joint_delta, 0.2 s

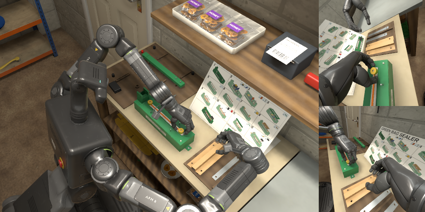R joints 108 65 -84 77 140 -78 -30, 522 -303 949, -28 44 -85, 64 75 17, 35, tips 15 22 124, 21 72 125, 4 72 125, -12 73 122, -28 74 109. L joints 146 2 -124 103 102 -27 47, 459 -123 888, 0 1 -100, -62 78 1, 32, tips 15 -23 124, 24 -70 125, 6 -70 125, -10 -40 66, -21 -39 60. Torso joints 151. Base. Camera -15 -746 2000, 32 55 -77, 86 -51 0

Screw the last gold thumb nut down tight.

R500498500499499501500501t500500500i500500500m500500500r500500500 L549435491510410413837501t500500500i500500500m500500500r500500500l500500500 B500500500
